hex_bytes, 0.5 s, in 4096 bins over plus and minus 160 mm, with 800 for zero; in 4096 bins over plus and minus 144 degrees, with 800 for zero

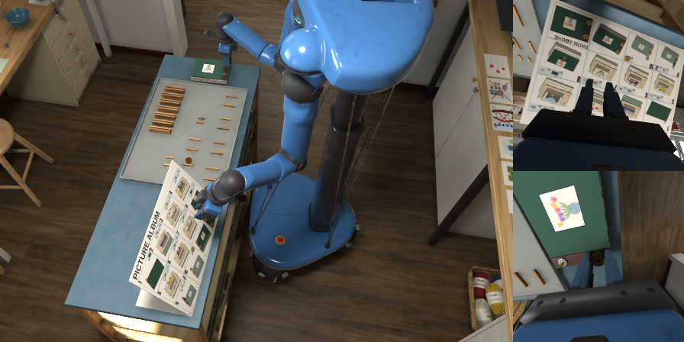R -122 1455 1521, 0 100 0, 16 0 99, 24. L -174 1300 679, -50 87 3, -7 0 -100, 22. Base. Camera 1510, 0 84 54, 100 -1 0

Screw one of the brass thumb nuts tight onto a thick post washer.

7FE7FC8028008018C396B800800800800800800C3E800800800
